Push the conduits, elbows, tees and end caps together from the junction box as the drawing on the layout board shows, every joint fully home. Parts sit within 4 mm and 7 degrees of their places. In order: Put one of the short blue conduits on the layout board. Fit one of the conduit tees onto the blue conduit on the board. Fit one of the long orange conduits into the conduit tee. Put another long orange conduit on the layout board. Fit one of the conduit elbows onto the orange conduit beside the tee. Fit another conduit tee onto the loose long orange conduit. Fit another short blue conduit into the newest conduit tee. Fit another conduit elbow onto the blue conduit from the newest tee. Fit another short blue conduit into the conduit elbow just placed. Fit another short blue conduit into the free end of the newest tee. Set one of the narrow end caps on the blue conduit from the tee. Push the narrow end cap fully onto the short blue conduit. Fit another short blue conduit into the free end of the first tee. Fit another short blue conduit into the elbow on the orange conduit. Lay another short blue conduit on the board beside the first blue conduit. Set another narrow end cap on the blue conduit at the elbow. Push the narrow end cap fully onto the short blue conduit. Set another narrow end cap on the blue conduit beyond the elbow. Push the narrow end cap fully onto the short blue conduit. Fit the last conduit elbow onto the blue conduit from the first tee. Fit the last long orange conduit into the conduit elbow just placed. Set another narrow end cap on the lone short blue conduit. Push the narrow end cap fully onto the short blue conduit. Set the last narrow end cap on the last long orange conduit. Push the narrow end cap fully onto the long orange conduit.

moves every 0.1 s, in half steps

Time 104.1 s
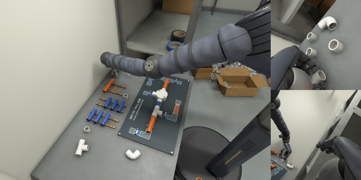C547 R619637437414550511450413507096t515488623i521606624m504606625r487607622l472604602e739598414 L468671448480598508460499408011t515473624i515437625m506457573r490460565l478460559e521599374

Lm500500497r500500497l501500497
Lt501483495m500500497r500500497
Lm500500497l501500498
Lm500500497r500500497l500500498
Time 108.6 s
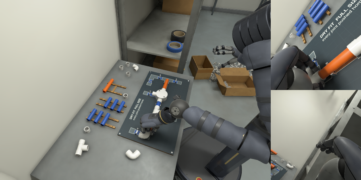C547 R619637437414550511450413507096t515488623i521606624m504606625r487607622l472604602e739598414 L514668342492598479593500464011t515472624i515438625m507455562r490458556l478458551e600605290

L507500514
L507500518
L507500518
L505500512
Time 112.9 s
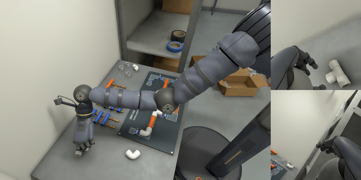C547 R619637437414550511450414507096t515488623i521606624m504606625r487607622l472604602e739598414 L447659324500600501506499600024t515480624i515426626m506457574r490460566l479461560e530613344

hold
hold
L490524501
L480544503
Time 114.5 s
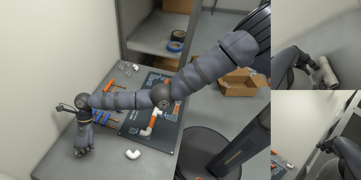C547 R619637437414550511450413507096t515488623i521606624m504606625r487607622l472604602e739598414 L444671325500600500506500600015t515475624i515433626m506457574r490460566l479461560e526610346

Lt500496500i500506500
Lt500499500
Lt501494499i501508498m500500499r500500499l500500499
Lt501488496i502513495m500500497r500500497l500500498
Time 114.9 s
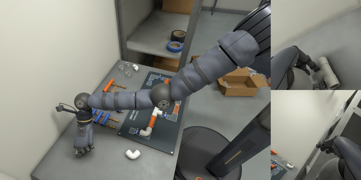C547 R619637437414550511450413507096t515488623i521606624m504606625r487607622l472604602e739598414 L444671325500600500506500600012t515474625i515437626m506456574r490460566l479461560e526610346

Lt502482495i503517494l501500497
Lm500500497r500500497l501499497
Lt501482495m500500497r500500497
Lm500500497r500500497l501499498
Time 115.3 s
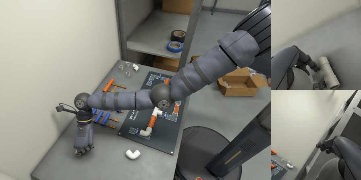C547 R619637437414550511450413507096t515488623i521606624m504606625r487607622l472604602e739598414 L444671325500600500506500600010t515473624i517438625m506456570r490460562l479460556e526610346

Lm500500497r500500497l500500498
hold
L500496500t503483495m500500497r500499497l500500498
L500486500
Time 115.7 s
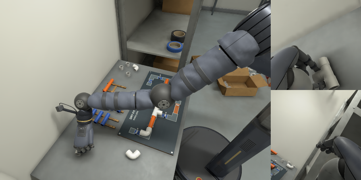C547 R619637437414550511450413507096t515488623i521606624m504606625r487607622l472604602e739598414 L444671325500600500506500600010t514472624i517438625m506456567r490460559l479460554e526610346

L502470500i501517494m500500497r500499498l500499498
L504448504500502500500
L511430511500506498500
L530424530500514500500m500499499r500499499l500499499
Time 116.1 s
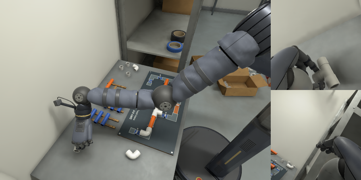C547 R619637437414550511450413507096t515488623i521606624m504606625r487607622l472604602e739598414 L445660326500600500508500600010t516472624i515438625m506456564r490459557l478459552e528612345

L549430549500524500500
L566452566500532500500
L573472575500536500500r499499499
L577490579500538500500e575542491
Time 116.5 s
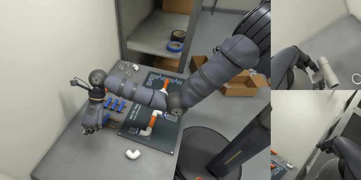C547 R619637437414550511450413507096t515488623i521606624m504606625r487607622l472604602e739598414 L458649338499600500529500596011t516472624i515438625m506455563r490458556l478458551e542622345

L577498579500540500500
L575502579500540498500
L575502577500538498500
L577502577500538500500
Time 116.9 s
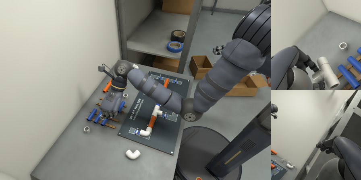C547 R619637437414550511450413507096t515488623i521606624m504606625r487607622l472604602e739598414 L474649355499600500555500584011t516472624i515438625m506455563r489458556l478458551e557628343

L577502579502538500500e559516488
L575502579502538500500
L575502577500538498500
L575500577500540498500
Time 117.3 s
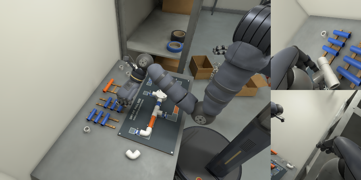C547 R619637437414550511450413507096t515488623i521606624m504606625r487607622l472604602e739598414 L490649372499600500576501565011t516472624i515438625m506455563r489458556l478458551e569631341

L575500577502538500500e541506491
L575500577502538500500e535504490
L575502577502538500500e530502496
L575500577500538500500
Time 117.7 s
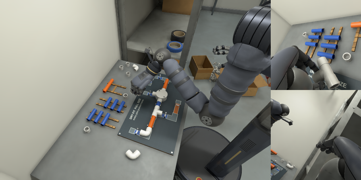C547 R619637437414550511450413507096t515488623i521606624m504606625r487607622l472604602e739598414 L506649389499600501591501540011t516472624i515438625m506455563r489458556l478458551e577632340

L575500577500538498500t501482495r500499500
L573500577502538498500
L575502577502538500500e516500505
L575502577502540500500e510500507
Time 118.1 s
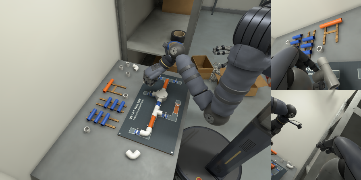C547 R619637437414550511450413507096t515488623i521606624m504606625r487607622l472604602e739598414 L523649406499600502599500513011t515472624i515438625m506455563r490457556l478458551e581633341

L573500577502538498500e509502515
L575502577502538498500e509502521
L575506577500538500500e489500515
L573520577500538500500e469498510
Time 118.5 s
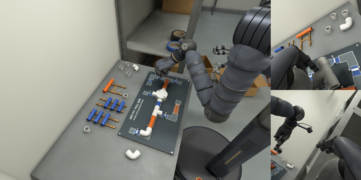C547 R619637437414550511450413507096t515488623i521606624m504606625r487607622l472604602e739598414 L539650422500600502599501484011t515472624i515438625m506455563r490457556l478458551e582633345

L568538570502536498500e449498507
L551560553502528498500e434496498
L534574534502518498500e432492494
L515564517e456492491
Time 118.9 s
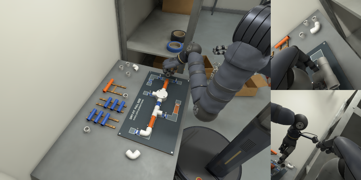C547 R619637437414550511450413507096t515488623i521606624m504606625r487607622l472604602e739598414 L551661434500600502593500464011t515472624i515438625m506455563r490457556l478458551e570632345

L504542504500502498500
L498520500
hold
hold
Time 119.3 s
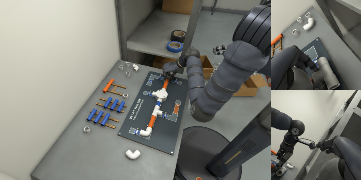C547 R619637437414550511450413507096t515488623i521606624m504606625r487607622l472604602e739598414 L551667435501600502593500463011t515472624i515438625m506455563r490457556l478458551e568631344

hold
hold
L500506498502502502500
L498512496502506502500
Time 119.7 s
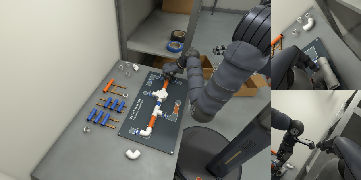C547 R619637437414550511450413507096t515488623i521606624m504606625r487607622l472604602e739598414 L551668435500600503593501462011t515472624i515438625m506455563r490457556l478458551e568631344

L498510494
L496504494
L495500490
L495500488
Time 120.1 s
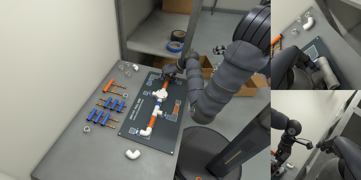C547 R619637437414550511450413507096t515488623i521606624m504606625r487607622l472604602e739598414 L550668433500600503592501461011t515472624i515438625m506455563r490457556l478458551e567631342

L497500490
hold
hold
hold
L496500494
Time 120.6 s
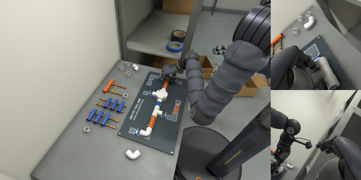C547 R619637437414550511450413507096t515488623i521606624m504606625r487607622l472604602e739598414 L550668432500600503592501461011t515472624i515438625m506455563r490457556l478458551e567631340

L493500486
L493500480
L493500482
L495500490
